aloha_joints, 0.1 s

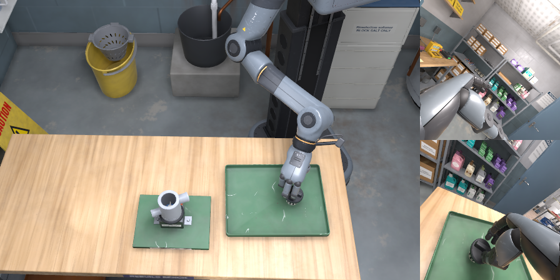R joints -9 27 -19 106 -16 -76 76, 480 -355 75, 4 -3 -100, 65 -76 5, 25, tips 17 26 123, 25 67 125, 6 68 124, -13 40 67. L joints 21 37 -9 119 -127 40 -97, 564 22 495, 25 -96 -12, -97 -25 -2, 96, tips 17 13 122, 29 -106 123, 6 -107 125, -18 -107 121. Torso joints 781. Base. Camera 1009 -779 1222, -55 18 -81, 34 94 -2
[0.368, 0.650, -0.157, 2.075, -2.217, 0.698, -1.702, 1.00, 0.017, 0.013, 0.122, 0.029, -0.106, 0.123, 0.006, -0.107, 0.125, -0.018, -0.107, 0.121, -0.151, 0.471, -0.323, 1.851, -0.275, -1.326, 1.325, 0.26, 0.017, 0.026, 0.123, 0.025, 0.067, 0.125, 0.006, 0.068, 0.124, -0.013, 0.040, 0.067, 0.781, 0.000, 0.000, 0.000]

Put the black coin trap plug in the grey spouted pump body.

[0.368, 0.650, -0.158, 2.075, -2.217, 0.698, -1.702, 1.00, 0.017, 0.013, 0.122, 0.029, -0.106, 0.124, 0.006, -0.107, 0.125, -0.018, -0.107, 0.121, -0.146, 0.464, -0.331, 1.827, -0.284, -1.309, 1.335, 0.16, 0.017, 0.030, 0.123, 0.024, 0.062, 0.124, 0.006, 0.063, 0.124, -0.013, 0.040, 0.066, 0.781, 0.000, 0.000, 0.000]
